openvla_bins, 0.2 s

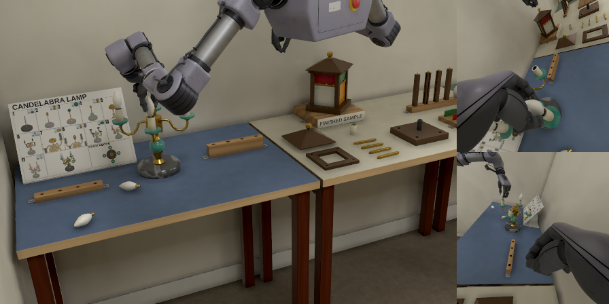R 209 -401 2037, 0 100 8, -100 0 1, 0, tips 15 41 124, 21 52 125, 5 49 125, -12 41 60, -27 39 55. L -262 -154 1737, 5 92 39, -42 37 -83, 31, tips 15 -23 124, 22 -69 125, 5 -69 126, -12 -42 56, -28 -39 52. Base. Camera 831, -5 -92 -40

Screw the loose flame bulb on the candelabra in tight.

128 128 128 128 128 128 0 128 128 128 128 128 128 128 128 128 128 128 128 128 128 128 128 128 129 124 54 95 105 128 129 128 129 124 128 128 125 128 128 128 132 128 128 132 128 128 128
